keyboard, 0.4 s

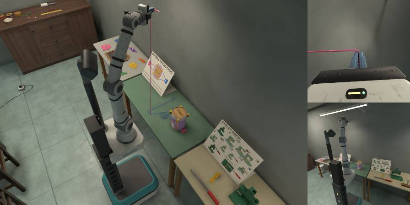R -24 647 1305, 51 13 85, 7 -99 12, 3. Base. Camera 1718, -1 76 66, 100 2 0

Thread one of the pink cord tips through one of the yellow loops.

> x3
